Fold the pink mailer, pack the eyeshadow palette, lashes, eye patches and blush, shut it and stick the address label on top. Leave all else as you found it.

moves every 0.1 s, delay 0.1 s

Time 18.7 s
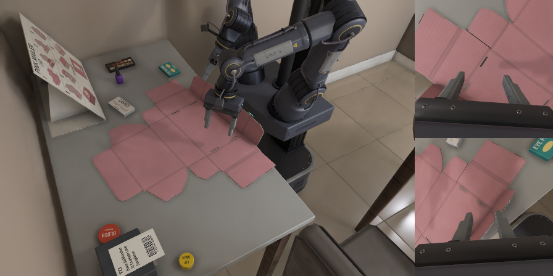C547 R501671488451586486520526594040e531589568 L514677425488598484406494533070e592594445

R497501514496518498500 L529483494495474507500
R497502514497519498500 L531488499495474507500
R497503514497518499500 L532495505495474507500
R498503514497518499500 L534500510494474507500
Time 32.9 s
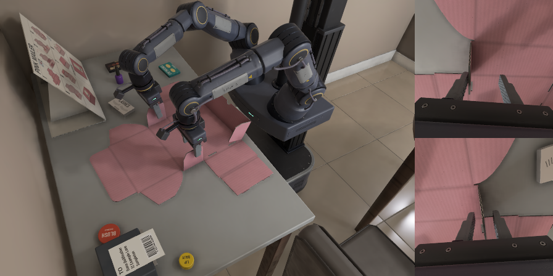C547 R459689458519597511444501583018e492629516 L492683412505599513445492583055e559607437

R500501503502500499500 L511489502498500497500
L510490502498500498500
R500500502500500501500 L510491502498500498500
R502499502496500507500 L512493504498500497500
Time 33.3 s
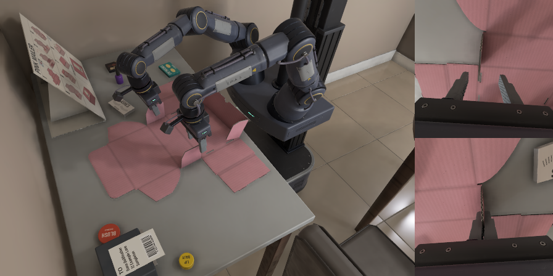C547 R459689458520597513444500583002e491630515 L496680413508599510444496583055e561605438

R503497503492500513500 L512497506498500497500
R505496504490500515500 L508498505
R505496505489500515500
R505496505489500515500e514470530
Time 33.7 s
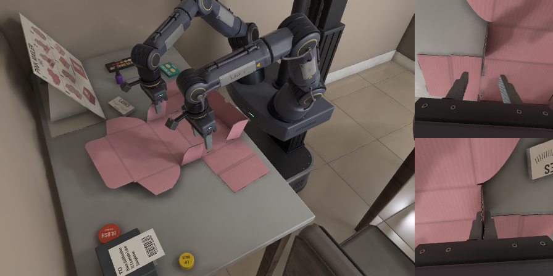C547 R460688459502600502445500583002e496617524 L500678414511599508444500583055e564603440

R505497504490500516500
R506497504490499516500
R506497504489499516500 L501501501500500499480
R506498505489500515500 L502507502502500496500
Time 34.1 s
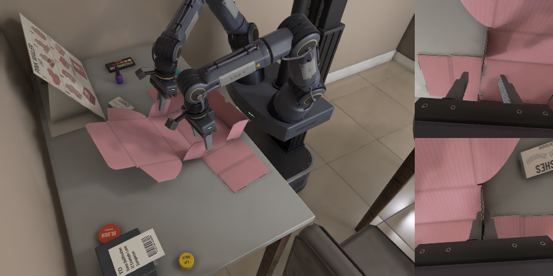C547 R462686461479597487445500583002e504605536 L500678414512599508444500583055e563603440

R506498505489500516500 L503513503504500493500
R506499505490500515500 L504515503505500492500
R506499504491500514500 L504514503505500493500
R505499503495499508500 L503508502504500496500
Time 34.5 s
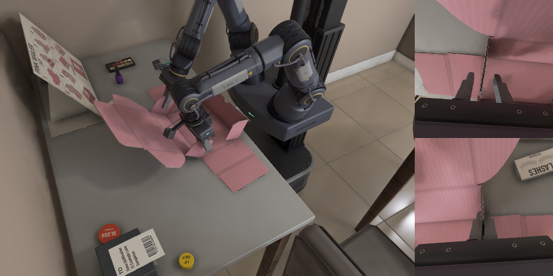C547 R465686463457586472445500584002e514597543 L501684415522597514444500583035e558606438

hold
R500500501500500501500
L501499501499500500465
hold
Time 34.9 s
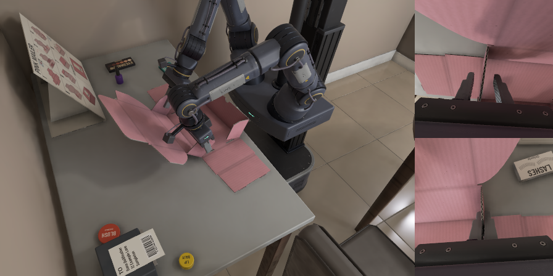C547 R466686463454583469444500583002e517595543 L502686415524596517444500583035e556608437

hold
hold
hold
hold
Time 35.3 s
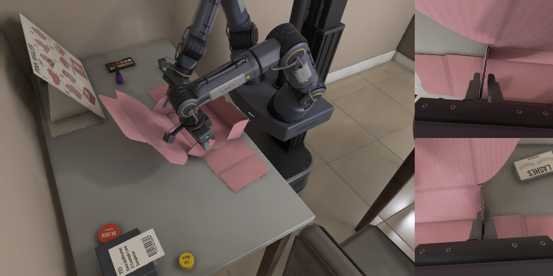C547 R466686463454583469444500583002e518595543 L502686415524596516444500583007e556608437

hold
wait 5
R500500500499500501528
hold
R500500500500500501500
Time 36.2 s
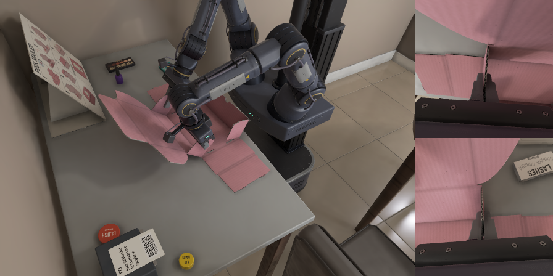C547 R466686463454583469444500583002e518595543 L502686415524596516445500583002e556608437

hold
hold
hold
hold
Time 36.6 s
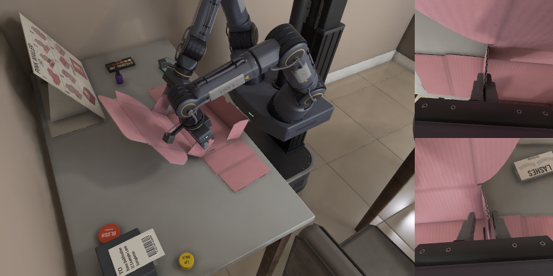C547 R466686463454583469445500583030e518595543 L502686415525595516445500583002e556608437

hold
R504492503
R510481508
R515475512502500497500 L502500502497500504500
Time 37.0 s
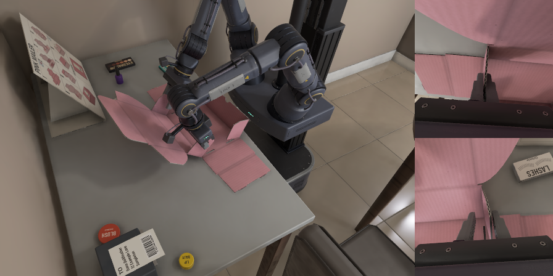C547 R467684464453583469444500583030e518595544 L502686415525595516444500583002e556608437

R518477515507501490500 L504501504493500511500
R519479516510500485470 L506503505490500515500
R520481516511500484500 L506503505489500516500
R521483517511500483500 L506504505489500516500
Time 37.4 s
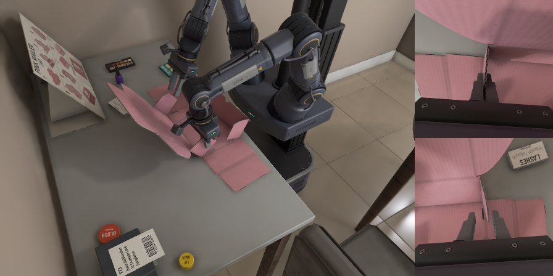C547 R475674470467592478445500583030e519593552 L504686417509599506444500583002e565602440

R522487517511500483500 L506504504490500516500
R524492519511500483500 L506505504490500516500
R527499520511500484500 L506505503489500516500
R521501516509500487500 L505506503489500516500
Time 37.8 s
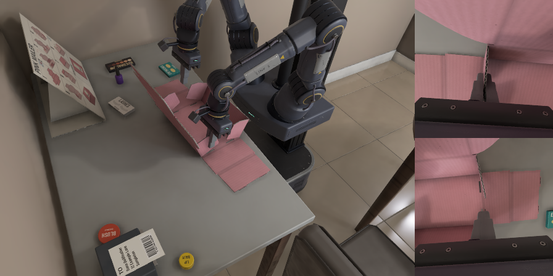C547 R485669478491599494445500583000e517594553 L506688418485598490444500583002e580595444

R510500508 L505506503489500515500
L503504503492500511500
R501500501 L502502503
hold
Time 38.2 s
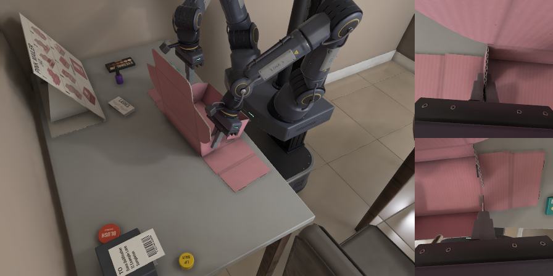C547 R489669481500600500445500583000e516594553 L508691419466591477444500583002e590593448

hold
hold
R502508502
R502516501
R496516498
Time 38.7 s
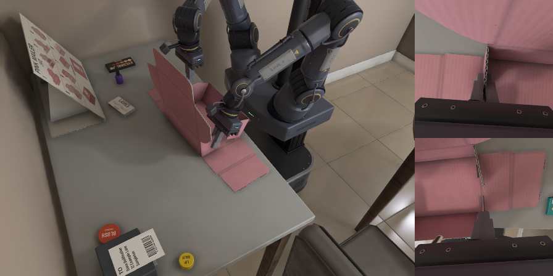C547 R489671481500600500445500583000e516594553 L508691419466591477444500583002e590593448

R490513494
R488510492
R489510493
R490512494
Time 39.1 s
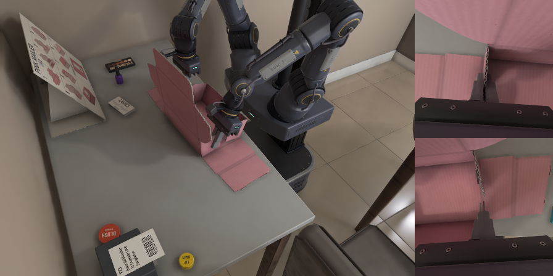C547 R485677478500600500445500583000e513596549 L508691419466591477444500583002e590593448

R491512494 L500500500500500501538
R495509496 L500500500
R499505499 L501500500501500499500
L505500502504500493500
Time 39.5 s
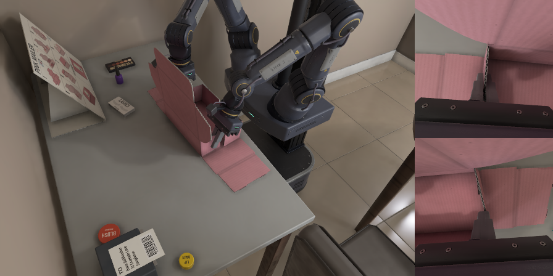C547 R482681476500600500445500583000e510598545 L508691419465591477444500583008e591593448

R499504501 L509499504508500488500
L510500505510500485500
L511502506511500485500
L513510509511500485500
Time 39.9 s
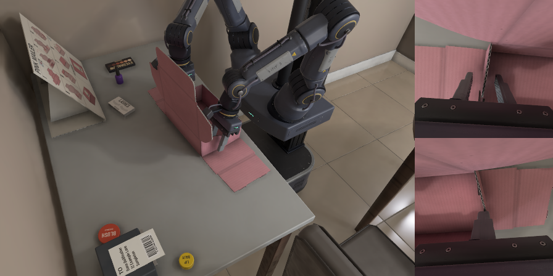C547 R481681476500600500445500583000e510598545 L511691421480597487444500583040e587594446

L514517511510500485460
L509514508506500491500
L502506504
R501503501
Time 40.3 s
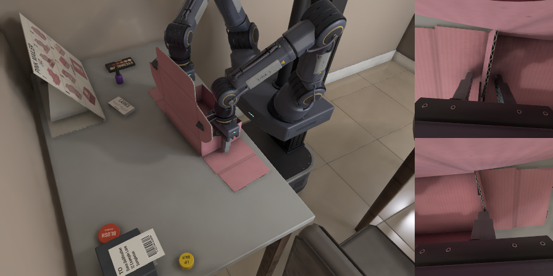C547 R481681476500600500445500583000e510598545 L516697424500600500444500583040e579596444

R501501501
R501491501 L501501500
R499480504500499499540 L501503500
R488477519499497499540
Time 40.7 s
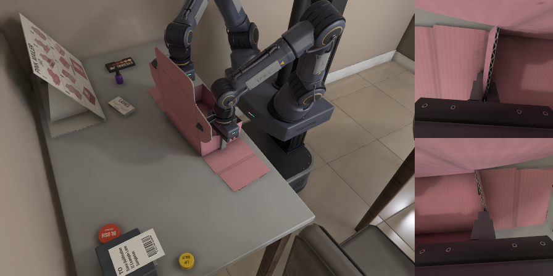C547 R481680476500600500445500583000e511598545 L516697424500600500444500583003e579596444

R477482535499495499540
R473497542499494499540
R474511540498494499540 L501503501500500500500
R478525536498494499540
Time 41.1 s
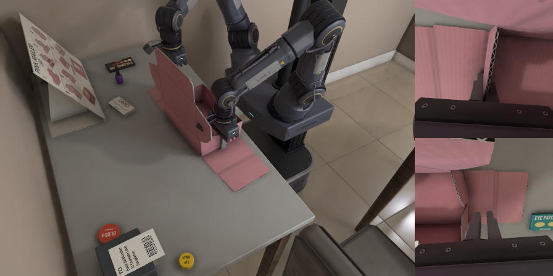C547 R473674489501600498439502579018e510596555 L516697424500600500444500583003e579596444

R482532531498495499540
R491522517499497499540
R498507505500499500540
R501500500500500500535
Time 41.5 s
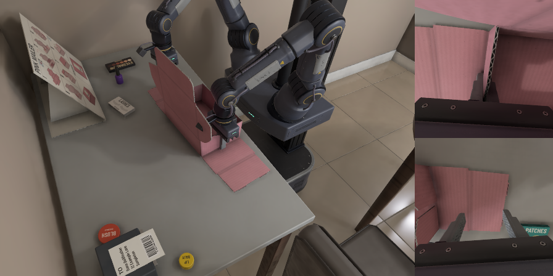C547 R465685501504600496434506575075e508597562 L516697424500600500444500583003e579596444

hold
hold
R502516501
R504532502
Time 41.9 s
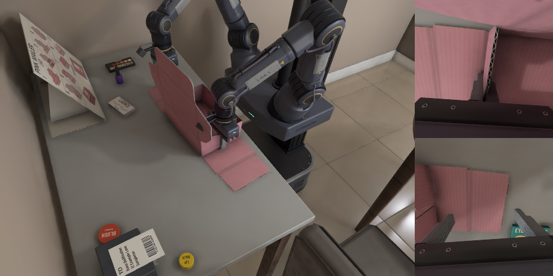C547 R465685501504600496434506575110e507597562 L516697424500600500444500583003e579596444

R503529502
R501516500
R501509499
R502504498
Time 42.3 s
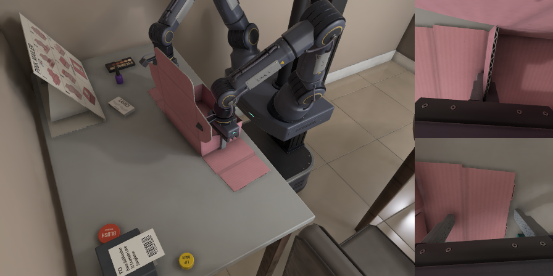C547 R466697501504600496434506575110e504599558 L516697424500600500444500583003e579596444

R504501496
R506500494499501501500
R505496495495501505500
R503492497491500509500
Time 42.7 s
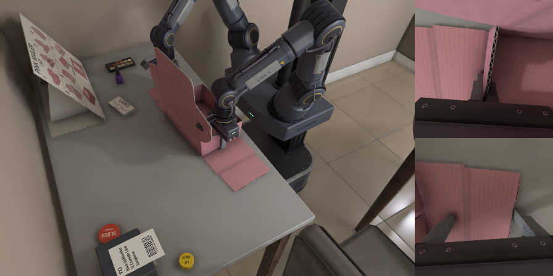C547 R467697500502600496434505575110e505599558 L516697424500600500444500583003e579596444

R503489497489500511500
R503489496489501512500
R502490495489504512500 L500503501
R501491494489507511500
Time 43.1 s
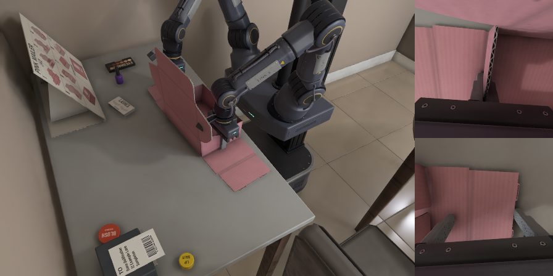C547 R468694499486597482434504575110e512595565 L516697424500600500445500583003e579596444

R499492492491511507500
R498493491493515501500
R497492492493515498500
R498491494491511496500
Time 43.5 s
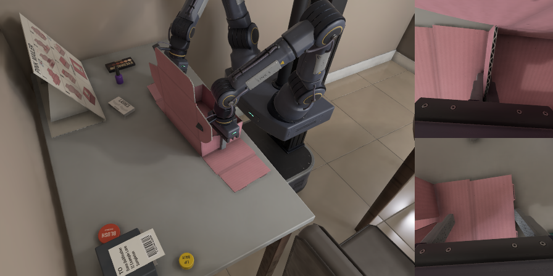C547 R466691497472593475448507585110e517593567 L516697424500600500444500583003e579596444

R501488496490506494500
R503486498491501493478
R505486498494496493500
R507487497498493493460
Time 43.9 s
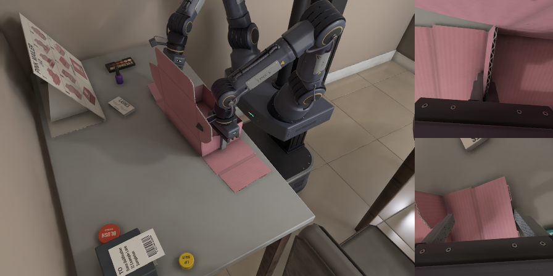C547 R466686496476591467458521588110e518593571 L516697424500600500444500583003e579596444

R510493496503490493460
R512499496506488494460
R509502496504492496460
R504501497501497498460
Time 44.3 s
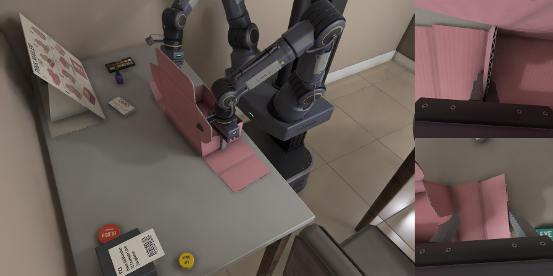C547 R469683495489594468448522583082e516594572 L516697424500600500444500583003e579596444

R502500499499499499460
R502499500499500500460
R501499500500500500461
hold
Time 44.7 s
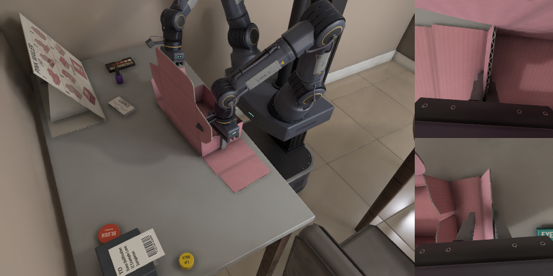C547 R470683495492594468447523581024e515594571 L516697424500600500444500583003e579596444

hold
R501498500
R504486496504500503500
R507473490507500505500
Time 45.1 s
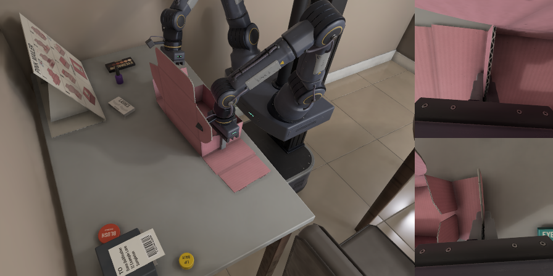C547 R470683494492594468447523581002e515594571 L516697424500600500444500583003e579596444

R511470484509500507500
R514474481510499507500
R517478476511499508500
R519483473512499509500
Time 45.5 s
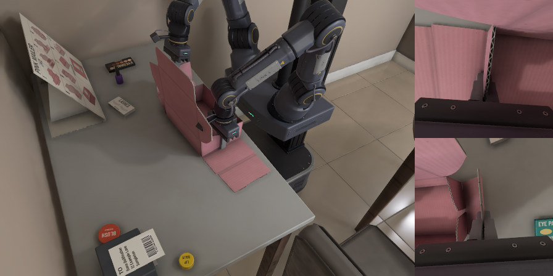C547 R474672488483597482446506584002e518593566 L516697425500600500444499583003e579596444

R522488469513499510500
R521492471512499509518
R510493486505499504500
R497491505497499498500
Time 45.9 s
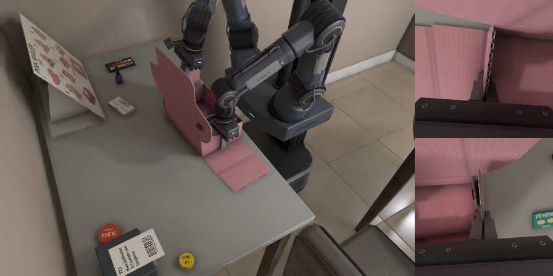C547 R482666475470595502447482583002e519594548 L516697425500600500444499583003e579596444

R485486523492499492500
R478484534491500488500
R474488540493500489500
R473494542495500491500
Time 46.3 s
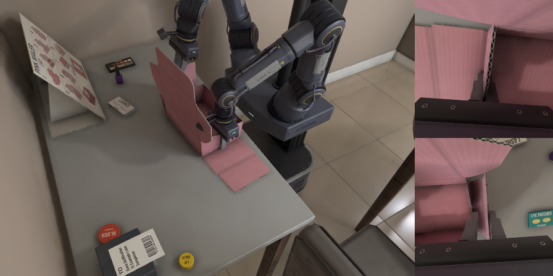C547 R477661483480598494445494583020e518593559 L516697424500600500445500583003e579596444

R472502543497500493500
R472507543498500495500
R483505526
R495501508
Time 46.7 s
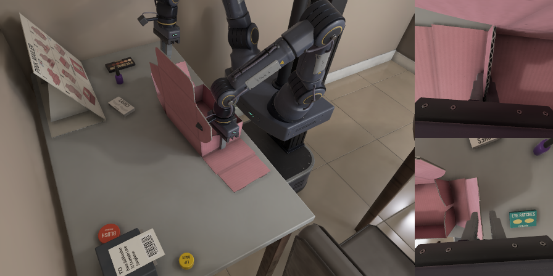C547 R465661502491599488445505583020e518593571 L516697424500600500445500583003e579596444

hold
hold
hold
hold
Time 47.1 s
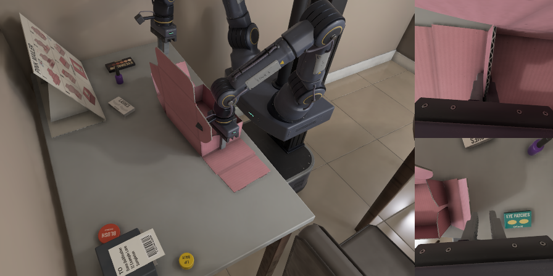C547 R463661504491599488445505583020e518593571 L516697424500600500444500583003e579596444

R502500500
hold
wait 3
R500505501
R501512502499501500500
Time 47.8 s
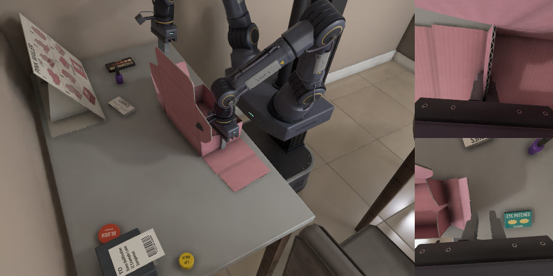C547 R464662504491599488445505583020e518593571 L516697424500600500444500583003e579596444

R501520501497501498500
R503523498495500497515
R509515488494500496500
R516502478493500495530
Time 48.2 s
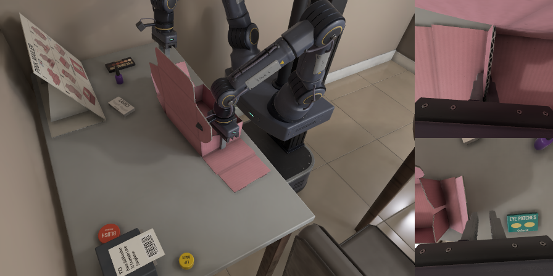C547 R464670504493599484446510583020e517593572 L516697424500600500444500583003e579596444

R517499475492500495500
R516502477492500495540
R518509476491500494500
R520516471489500493500
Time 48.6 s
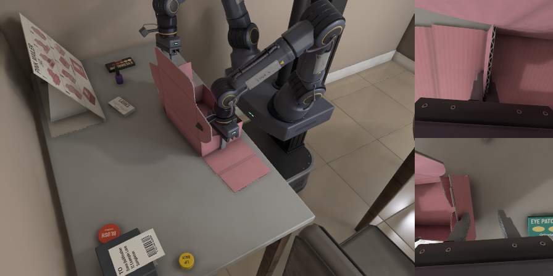C547 R470670494501596473447523582059e516594570 L516697424500600500444500583003e579596444

R520518471487500492500
R519518473488500492500
R518514475493500495500
R517508477499499499490
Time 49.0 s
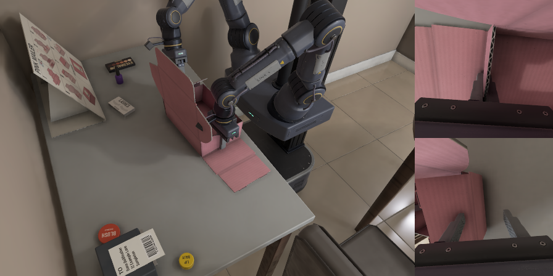C547 R479678481512589456451543576070e511595568 L516697424500600500444500583003e579596444

R514504480504499503500
R513501483508500506480
R509502489512500509500
R504506496515500510485
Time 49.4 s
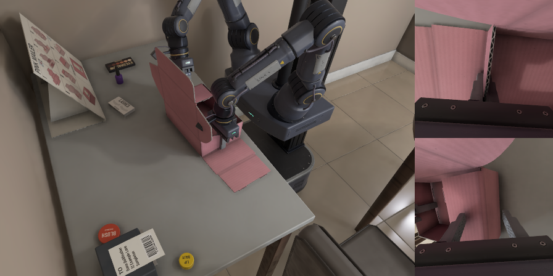C547 R485679472510591459450540577060e511595561 L516697424500600500444500583003e579596444

R500511502516500510500
R498515504516500510500
R497519505513500509500
R497523504509500507500
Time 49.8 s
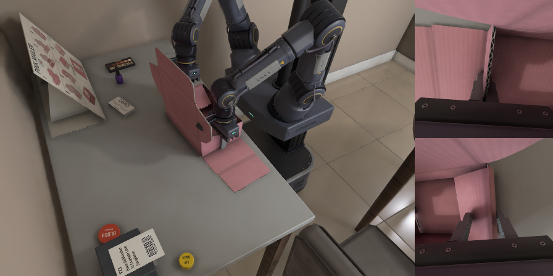C547 R485684472496598481446514583045e514595550 L516697424500600500444500583003e579596444

R497526504508500502500
R498525504508500499479
R497516505506500498500
R498504505503500499469
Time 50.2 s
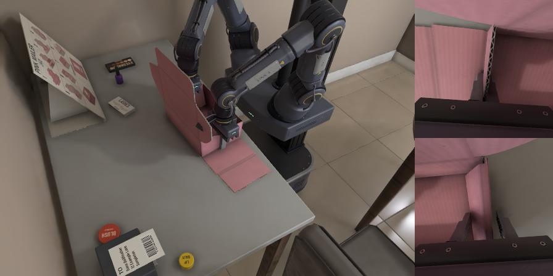C547 R484694473493600494446501584045e513598541 L516697424500600500444500583003e579596444

R498498505501500499500
R498497504
R497498505501500501466
hold
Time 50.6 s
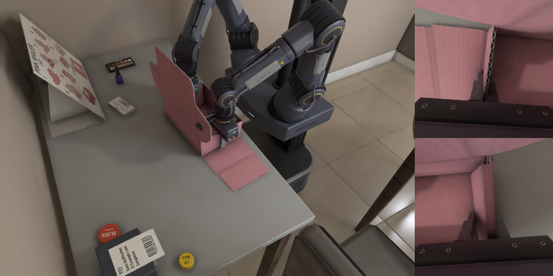C547 R484695474495600496445501584024e512599540 L515697425499600500444499583003e579596444

hold
hold
R501504499
R501510499
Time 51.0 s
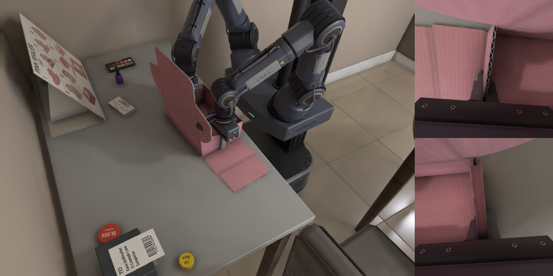C547 R483695475494600497446500584009e512599541 L516697425500600500444500583003e579596444

R501514499
R501518499
R501519499
R501520499
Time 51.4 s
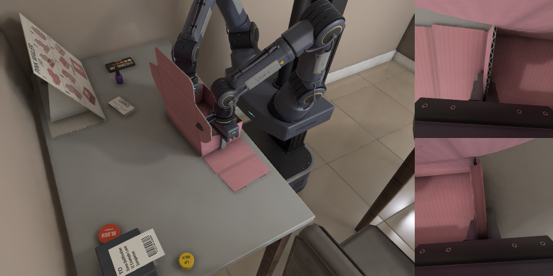C547 R483696475493600497446499584009e512599540 L516697425500600500444500583003e578596444

hold
hold
R502519500500500499500 L500500499
hold
hold
